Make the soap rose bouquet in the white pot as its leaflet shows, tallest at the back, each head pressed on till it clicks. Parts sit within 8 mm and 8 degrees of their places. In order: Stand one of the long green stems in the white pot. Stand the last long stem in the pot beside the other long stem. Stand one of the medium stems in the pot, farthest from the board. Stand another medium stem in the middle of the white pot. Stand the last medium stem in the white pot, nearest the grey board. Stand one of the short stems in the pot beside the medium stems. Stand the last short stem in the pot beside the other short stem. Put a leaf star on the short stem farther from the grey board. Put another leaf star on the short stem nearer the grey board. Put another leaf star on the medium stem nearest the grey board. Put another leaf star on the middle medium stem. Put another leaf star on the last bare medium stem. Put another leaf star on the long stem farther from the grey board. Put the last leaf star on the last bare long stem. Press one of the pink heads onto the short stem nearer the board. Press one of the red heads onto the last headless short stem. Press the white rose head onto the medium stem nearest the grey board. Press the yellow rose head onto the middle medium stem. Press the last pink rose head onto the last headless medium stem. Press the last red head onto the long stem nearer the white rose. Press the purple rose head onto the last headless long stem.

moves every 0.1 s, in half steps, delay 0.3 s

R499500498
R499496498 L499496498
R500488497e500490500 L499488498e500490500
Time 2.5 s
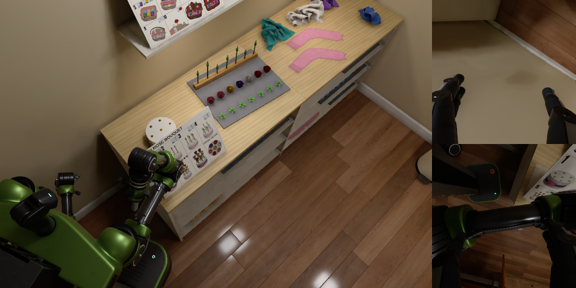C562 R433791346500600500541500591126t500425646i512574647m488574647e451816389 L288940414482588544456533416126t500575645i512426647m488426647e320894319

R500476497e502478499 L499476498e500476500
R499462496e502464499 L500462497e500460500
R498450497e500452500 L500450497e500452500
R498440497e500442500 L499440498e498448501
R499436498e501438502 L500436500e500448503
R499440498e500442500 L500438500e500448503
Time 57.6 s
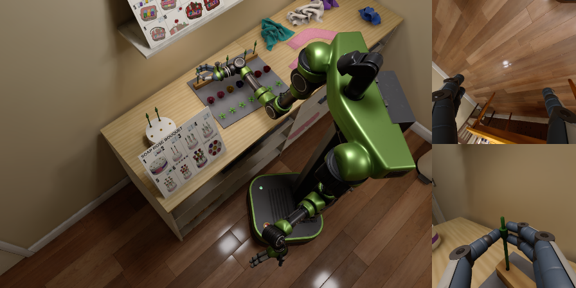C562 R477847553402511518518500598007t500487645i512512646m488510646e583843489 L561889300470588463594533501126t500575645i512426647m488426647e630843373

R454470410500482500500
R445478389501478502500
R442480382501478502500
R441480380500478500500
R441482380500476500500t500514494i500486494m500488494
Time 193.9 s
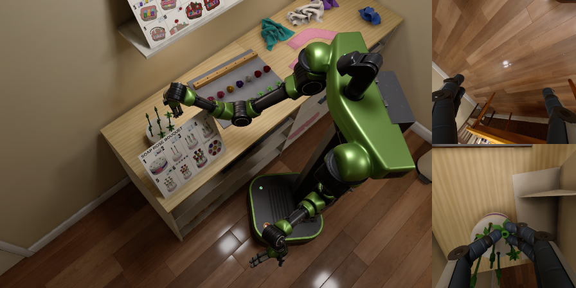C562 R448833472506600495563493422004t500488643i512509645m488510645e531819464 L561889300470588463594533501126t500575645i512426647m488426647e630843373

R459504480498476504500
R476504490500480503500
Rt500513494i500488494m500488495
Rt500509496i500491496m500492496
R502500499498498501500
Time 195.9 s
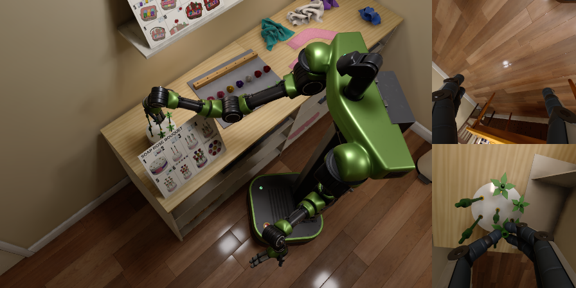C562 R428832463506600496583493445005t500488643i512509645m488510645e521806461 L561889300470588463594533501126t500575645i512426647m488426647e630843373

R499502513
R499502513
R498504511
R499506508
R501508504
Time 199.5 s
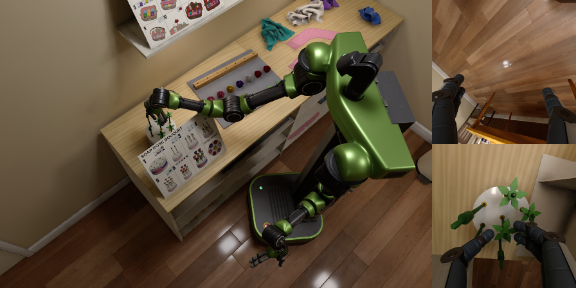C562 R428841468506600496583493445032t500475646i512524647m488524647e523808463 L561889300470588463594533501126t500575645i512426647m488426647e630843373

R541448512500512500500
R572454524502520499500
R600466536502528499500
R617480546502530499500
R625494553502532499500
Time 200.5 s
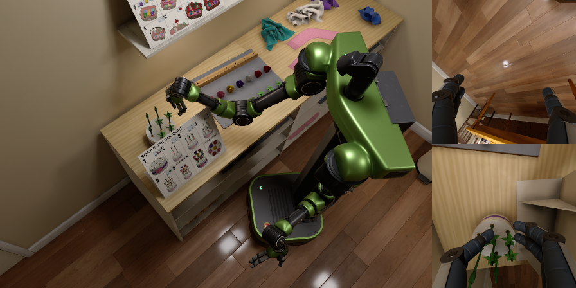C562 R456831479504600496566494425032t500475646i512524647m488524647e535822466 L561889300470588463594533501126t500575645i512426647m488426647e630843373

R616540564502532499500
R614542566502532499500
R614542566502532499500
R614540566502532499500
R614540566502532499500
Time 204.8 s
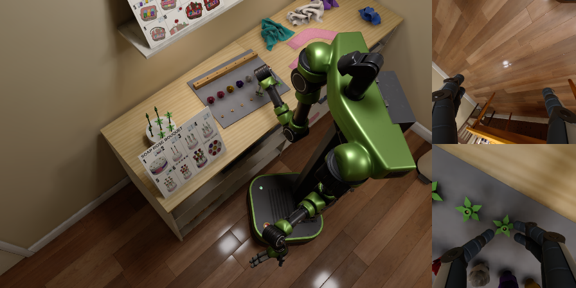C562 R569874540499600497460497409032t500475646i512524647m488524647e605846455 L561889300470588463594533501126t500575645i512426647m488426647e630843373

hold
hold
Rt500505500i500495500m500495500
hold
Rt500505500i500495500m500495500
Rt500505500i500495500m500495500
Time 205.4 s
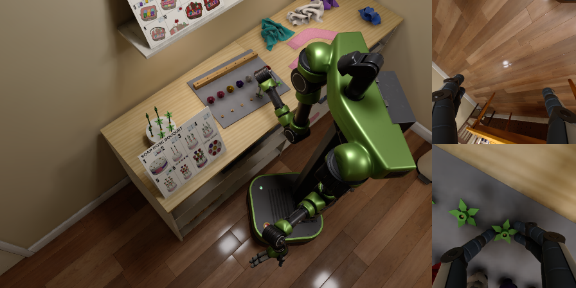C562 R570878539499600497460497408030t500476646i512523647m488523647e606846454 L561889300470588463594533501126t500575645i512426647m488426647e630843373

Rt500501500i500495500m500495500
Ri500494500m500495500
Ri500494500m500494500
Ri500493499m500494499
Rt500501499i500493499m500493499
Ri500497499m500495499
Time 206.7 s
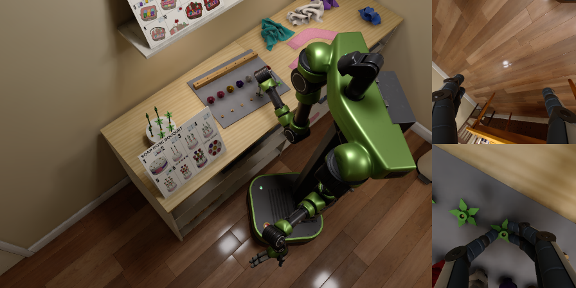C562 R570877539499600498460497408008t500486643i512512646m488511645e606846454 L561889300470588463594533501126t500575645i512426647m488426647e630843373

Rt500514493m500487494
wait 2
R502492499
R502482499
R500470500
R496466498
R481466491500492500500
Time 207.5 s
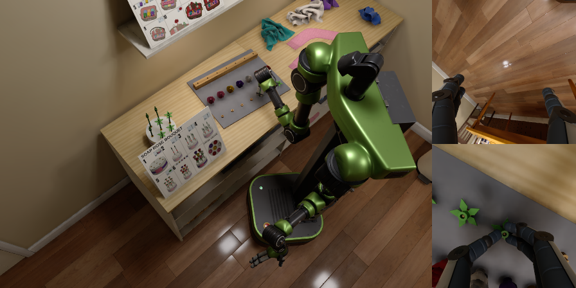C562 R570876539499600497460497408004t500488642i512509645m488509645e606846454 L561889300470588463594533501126t500575645i512426647m488426647e630843373

R463466483500482500500
R433466469500474500500
R410464457499470498500
R391462445499470498500
R383460441497468500500
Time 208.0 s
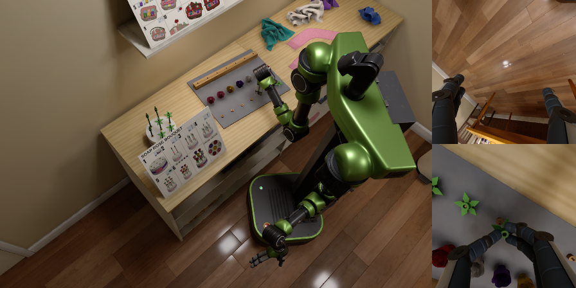C562 R566870538499600498465497406004t500488642i512509645m488509645e605847456 L561889300470588463594533501126t500575645i512426647m488426647e630843373

R379460439498468501500
R378460437497468502500
R379460435497470502500
R380458433497470502500
R382458432498468501500
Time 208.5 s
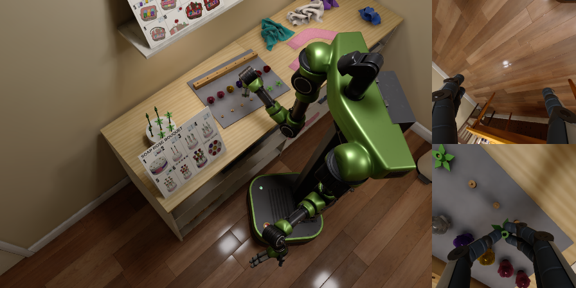C562 R540861525501600497490498401004t500488642i512509645m488509645e599847466 L561889300470588463594533501126t500575645i512426647m488426647e630843373

R382458432497468500500
R382458432497468500500
R384458431497470500500
R384458431498470501500
R385458430498468501500
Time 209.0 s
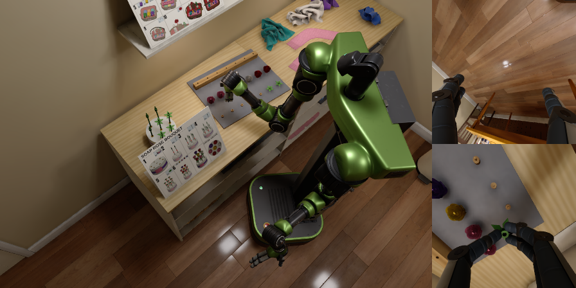C562 R517853512502600497511496401004t500488642i512509645m488509645e586846471 L561889300470588463594533501126t500575645i512426647m488426647e630843373

R384456431497468502500
R385456430497468502500
R385456430498470501500
R385458430498470501500
R384458431498470501500
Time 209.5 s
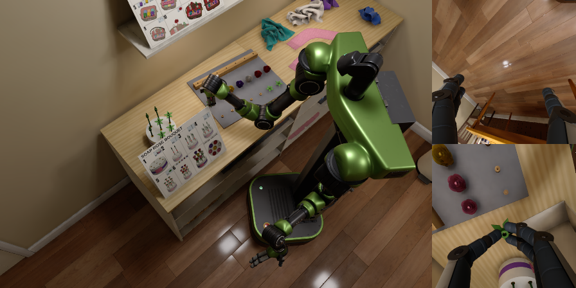C562 R491845497503600496533495406004t500488642i512509645m488509645e565841472 L561889300470588463594533501126t500575645i512426647m488426647e630843373

R385460430498468501500
R385462430498468501500
R384466428498468501500
R383472427498470501500
R383478427497470502500
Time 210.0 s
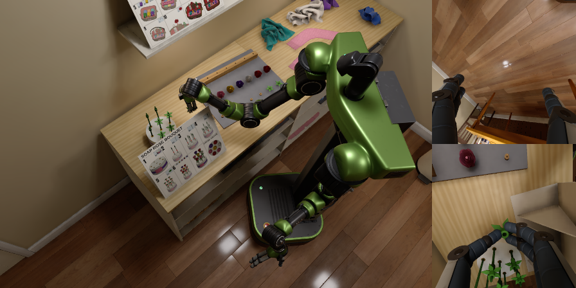C562 R466836482505600496554494416004t500488642i512509645m488509645e545830468 L561889300470588463594533501126t500575645i512426647m488426647e630843373

R383484424497470502500
R383490424498468504500
R386496424500468503500
R394500429500470503500
R412504440498474504500
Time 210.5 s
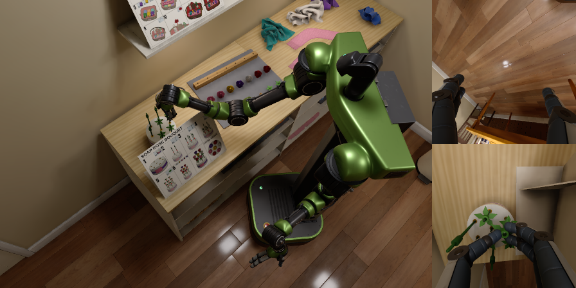C562 R438831465507600496573492432004t500488642i512509645m488509645e525811461 L561889300470588463594533501126t500575645i512426647m488426647e630843373

R433504455498478504500
R457504472497480502500
R477502485498484501500
R489502495
hold
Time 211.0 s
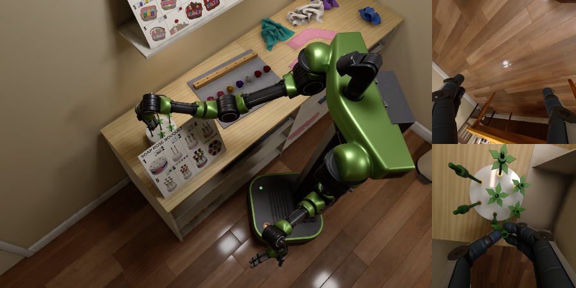C562 R420832453507600497584492447004t500488642i512509645m488509645e516796456 L561889300470588463594533501126t500575645i512426647m488426647e630843373

R500500500
R503498500500500503500
hold
hold
hold
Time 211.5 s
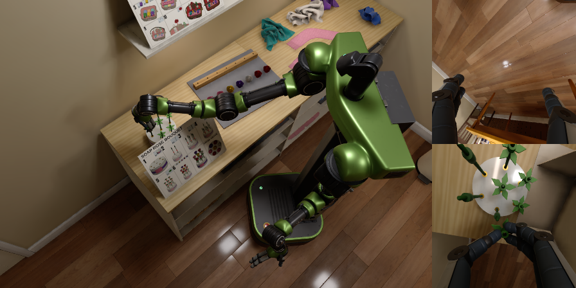C562 R418832452507600497587492451004t500488642i512509645m488509645e514793455 L561889300470588463594533501126t500575645i512426647m488426647e630843373

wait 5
R502500503
R502500506
R501502512
R502502513
R502502516
R502502513501500502500
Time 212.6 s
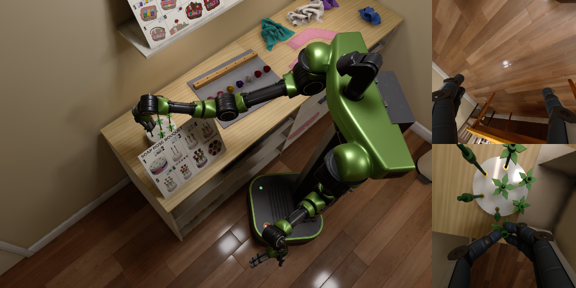C562 R418832452506600496587493451004t500488642i512509645m488509645e514793456 L561889300470588463594533501126t500575645i512426647m488426647e630843373

R502502513
R502504513
R501504512
R501506509
R502510506
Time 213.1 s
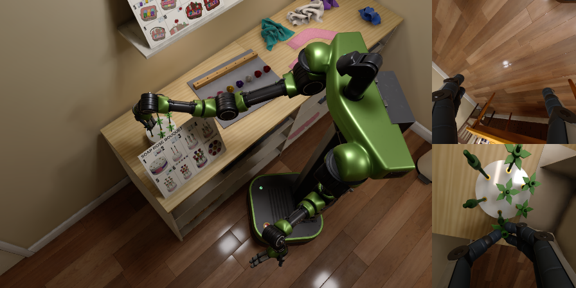C562 R418833455506600497587494451004t500488642i512509645m488509645e514794457 L561889300470588463594533501126t500575645i512426647m488426647e630843373

R502512503
R503512500
R503512500
R503512500
R502512503
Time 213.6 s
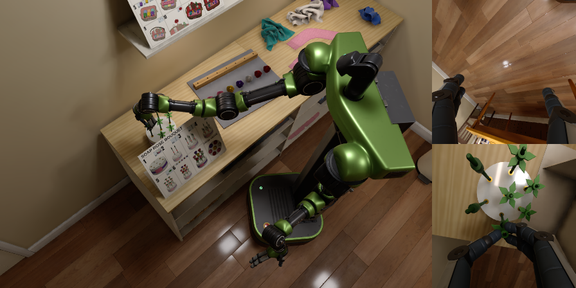C562 R418835457505600497587494451004t500488642i512509645m488509645e515795458 L561889300470588463594533501126t500575645i512426647m488426647e630843373

R502512503
R502512503
R501512502
R501512502
R501510502
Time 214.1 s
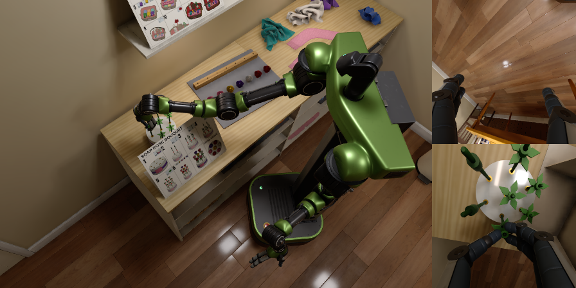C562 R418838457506600497587494451004t500488642i512509645m488509645e515795458 L561889300470588463594533501126t500575645i512426647m488426647e630843373

hold
hold
hold
Rt500512494i500488494m500489495
Rt500503499i500499498m500499499
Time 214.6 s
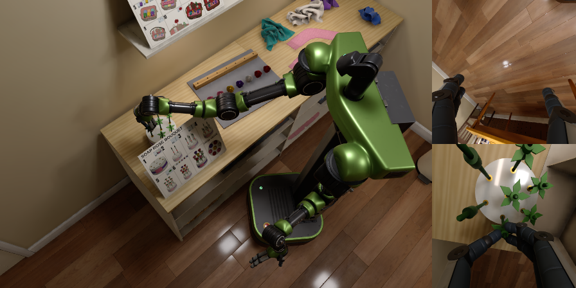C562 R417840457505600497587494451004t500488642i512509645m488509645e515796458 L561889300470588463594533501126t500575645i512426647m488426647e630843373

Rt500491502i500511501m500511501
Rt500487504i500515502m500515502
Rt500485504i500515502m500516502
Ri500513501m500513501
Rt500497500i500506500m500505500
Ri500501500m500499500
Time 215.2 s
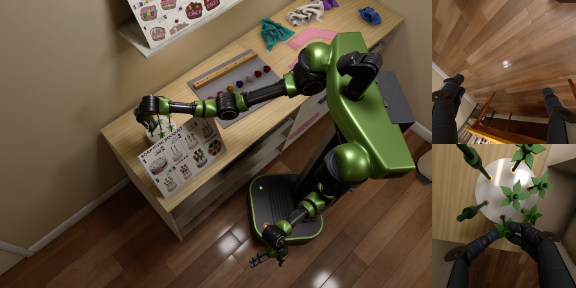C562 R417841457506600497587494451026t500477645i512521646m488521646e515796458 L561889300470588463594533501126t500575645i512426647m488426647e630843373

Rt500501499i500498500
Rt500501500i500497500
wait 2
R503486500
R504468502
R517452507500504500500
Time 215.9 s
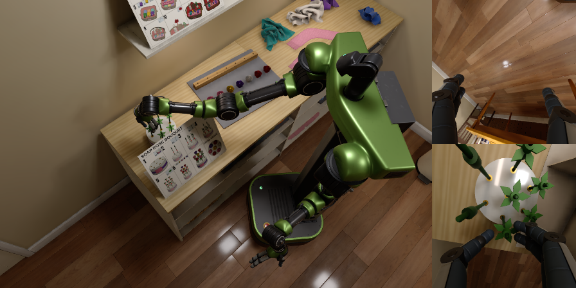C562 R417841457505600497587494451032t500475646i512524646m488524647e515796458 L561889300470588463594533501126t500575645i512426647m488426647e630843373

R546448519500510500500
R578454533500516500500
R604466545500520500500
R620480557502522499500
R626492562502522499500
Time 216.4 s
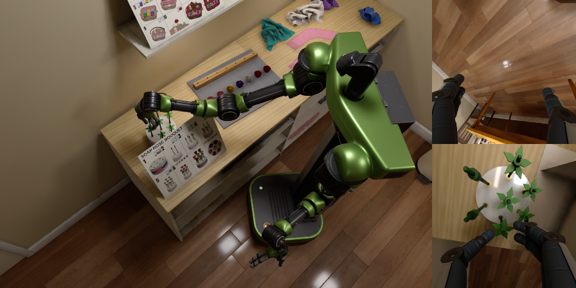C562 R423833460505600497585494447032t500475646i512524646m488524647e518801459 L561889300470588463594533501126t500575645i512426647m488426647e630843373

R626502565502524499500
R625510567500524497500
R622518567500524497500
R622526570500524497500
R620530571500524497500
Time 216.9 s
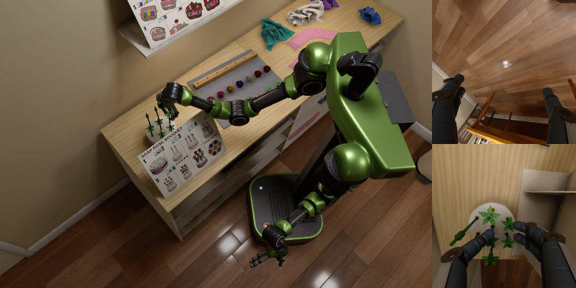C562 R448831472503600497575496434032t500475646i512524646m488524647e533820464 L561889300470588463594533501126t500575645i512426647m488426647e630843373

R620532571500524497500
R619532572502524499500
R618534570502524499500
R618534570502524499500
R618534570500524497500
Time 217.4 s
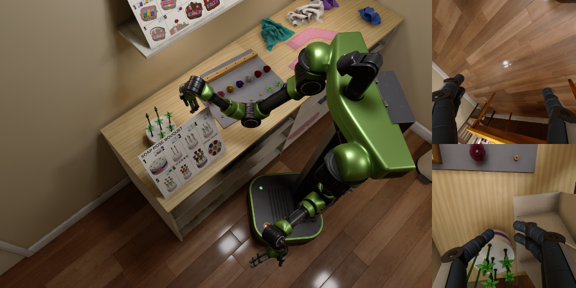C562 R473837487503600496562495422032t500475646i512524646m488524647e550834470 L561889300470588463594533501126t500575645i512426647m488426647e630843373

R618534570502524499500
R618534570502522499500
R618532570502522499500
R616532569502524499500
R616532569502524499500
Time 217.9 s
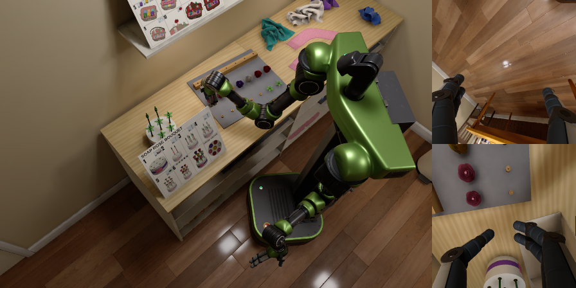C562 R498844503502600496548496412032t500475646i512524646m488524647e570842473 L561889300470588463594533501126t500575645i512426647m488426647e630843373

R618534568502524499500
R616532569502524499500
R618532568502524499500
R618532568502524499500
R618534568502522499500
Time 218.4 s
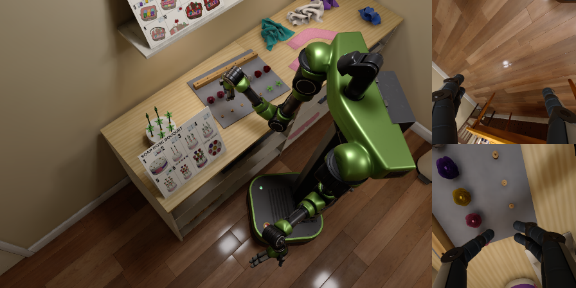C562 R520851516501600496533496406032t500475646i512524646m488524647e585846472 L561889300470588463594533501126t500575645i512426647m488426647e630843373

R618534568502522499500
R618534568502522499500
R617532566503524500500
R618532565504524499500
R616532564504524499500
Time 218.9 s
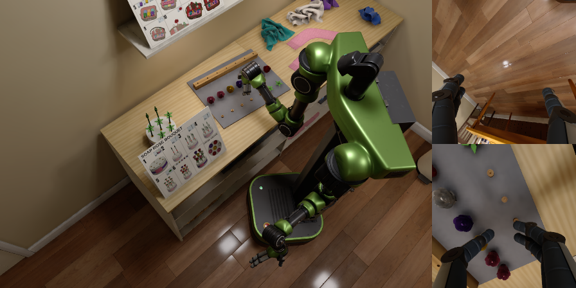C562 R548859532501600496515496401032t500475646i512524646m488524647e600847464 L561889300470588463594533501126t500575645i512426647m488426647e630843373

R613532561502524499500
R601528555502522499500
R582524545502518499500
R557516531502516499500
R536510519502512499500
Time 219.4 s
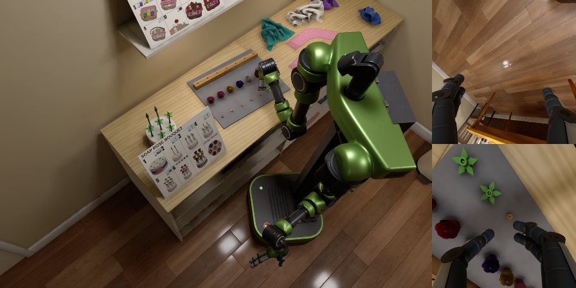C562 R570865545500600497499497400032t500475646i512524646m488524647e602847459 L561889300470588463594533501126t500575645i512426647m488426647e630843373

R520504510502510499500
hold
hold
hold
hold
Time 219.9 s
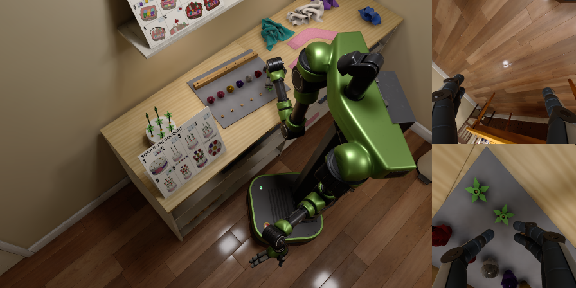C562 R580868550500600497489497401032t500475646i512524646m488524647e601847459 L561889300470588463594533501126t500575645i512426647m488426647e630843373

hold
hold
R500500500
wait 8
R508508497
R516520495
R523532494
R524538495
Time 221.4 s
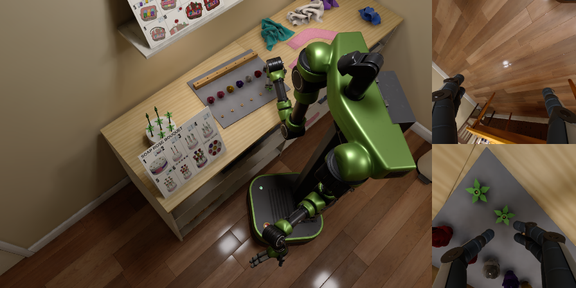C562 R580868550500600497488497401032t500475646i512524646m488524647e601847459 L561889300470588463594533501126t500575645i512426647m488426647e630843373

R518540497
R510538497
R505526496
hold
hold
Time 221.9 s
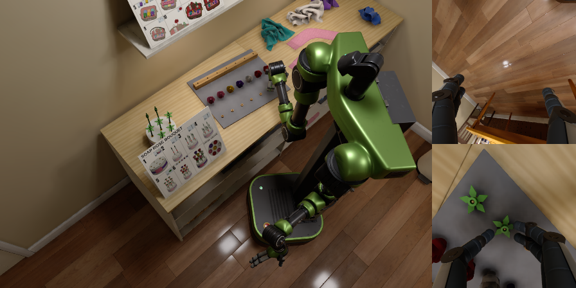C562 R584876549500600497488497401032t500475646i512524646m488524647e602846454 L561889300470588463594533501126t500575645i512426647m488426647e630843373

hold
Rt500505500i500496500m500496500
Ri500495500m500495500
Rt500506500m500495500
Rt500506500i500495500m500495500
Rt500501500i500495500m500495500
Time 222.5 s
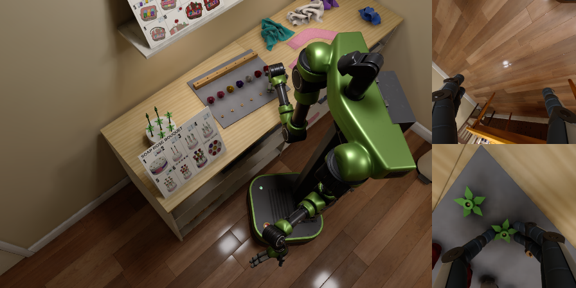C562 R584878549500600497488497401028t500477646i512522646m488522647e602846453 L561889300470588463594533501126t500575645i512426647m488426647e630843373

Ri500495500m500495500
Ri500494500m500494500
Ri500494499m500494499
Ri500493499m500493499
Rt500503499i500498499m500498499
Rt500512496i500493497m500492497
Rt500521491i500486494m500486494
Rt500526488i500481492m500481492
